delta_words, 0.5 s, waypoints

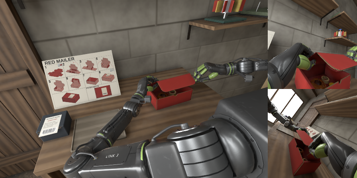R 305 388 599, -70 71 9, -70 -71 9, 0, tips 14 41 123, 22 50 125, 4 50 125, -12 51 122, -28 53 109. L 95 401 617, 78 30 55, 22 69 -69, 2, tips 15 -41 122, 21 -57 124, 4 -60 125, -13 -63 121, -28 -59 109. Base. Camera 1379, -4 57 82, 100 8 0

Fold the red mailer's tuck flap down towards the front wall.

R left 86 up 27 near 54 cw 8 open 1t500502500i500501500m500499500r500501500l500500500 L near 1 tipaway 0 close 2t502489496i499507498m500506498r500499500l500503500 B500500500
